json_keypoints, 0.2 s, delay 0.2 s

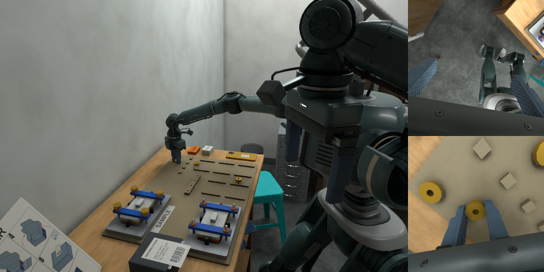R 485 -581 20, -1 0 -100, -53 85 0, 27. L 331 302 435, 0 0 -100, 0 -100 0, 110. Base. Camera 549 628 649, -16 -91 -39, -98 18 -3
{"right": {"points": [485.5, -580.2, 140.0, 497.0, -600.7, 20.0, 472.4, -560.7, 20.0]}, "left": {"points": [330.6, 301.8, 555.1, 330.8, 236.8, 435.1, 330.6, 366.8, 435.1]}, "base": [0.0, 0.0, 0.000]}

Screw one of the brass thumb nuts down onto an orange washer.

{"right": {"points": [485.3, -564.0, 154.9, 497.3, -582.3, 34.9, 471.6, -546.7, 34.9]}, "left": {"points": [330.9, 301.5, 555.2, 331.0, 236.5, 435.2, 330.9, 366.5, 435.2]}, "base": [-0.1, 0.0, 0.000]}
